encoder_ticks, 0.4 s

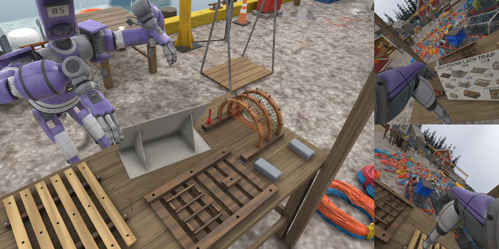R joints 140 49 -93 97 58 -80 64, 632 -243 385, 25 -10 -96, 93 -26 27, 96, tips 15 -12 123, 21 106 124, 4 106 125, -13 107 122. L joints 115 55 -42 119 77 -112 53, 459 224 405, 0 0 -100, -100 0 0, 96, tips 15 12 123, 21 -106 124, 4 -106 125, -13 -107 122. Torso joints 411. Base. Camera 1184 -647 962, -42 64 -64, 83 56 2
3640,2604,994,3156,2713,1142,2782,96,15,-12,123,21,106,124,4,106,125,-13,107,122,3361,2668,1568,3401,2920,773,2646,96,15,12,123,21,-106,124,4,-106,125,-13,-107,122,411,0,0,2048

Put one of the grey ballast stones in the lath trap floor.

3640,2604,994,3156,2713,1142,2781,96,15,-12,123,21,106,124,4,106,125,-13,107,122,3361,2668,1568,3401,2921,773,2647,96,15,12,123,21,-106,124,4,-106,125,-13,-107,122,411,49,50,2024
